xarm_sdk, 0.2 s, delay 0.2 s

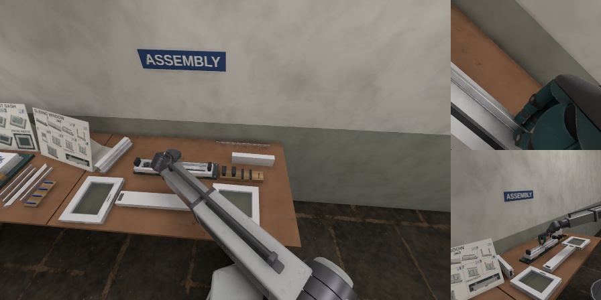R 623 521 82, 15 -1 -99, 99 7 15, 3, tips 15 39 121, 24 57 121, 7 56 123, -8 29 67, -17 31 59. Base. Head 5 48. Camera 32 179 873, 67 6 -74, 9 -100 0
arm.set_servo_cartesian([623.1, 521.4, 82.2, 171.6, 0.9, 93.7])
arm.set_gripper_position(26)
arm.move_thumb(15.0, 38.8, 121.5)
arm.move_index(23.7, 57.2, 121.5)
arm.move_middle(6.9, 56.1, 123.2)
arm.move_ring(-8.1, 29.0, 67.0)
arm.move_little(-17.1, 31.0, 59.3)
base.move(0.0, 0.0, 0.0)
head.move(4.9, 48.0)

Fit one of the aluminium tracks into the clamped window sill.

arm.set_servo_cartesian([625.8, 524.1, 82.3, 178.7, 0.5, 93.7])
arm.set_gripper_position(5)
arm.move_thumb(14.7, 43.2, 119.7)
arm.move_index(23.1, 53.8, 120.8)
arm.move_middle(6.1, 50.6, 120.6)
arm.move_ring(-8.3, 29.1, 65.2)
arm.move_little(-16.3, 31.1, 60.2)
base.move(0.1, 0.0, 0.0)
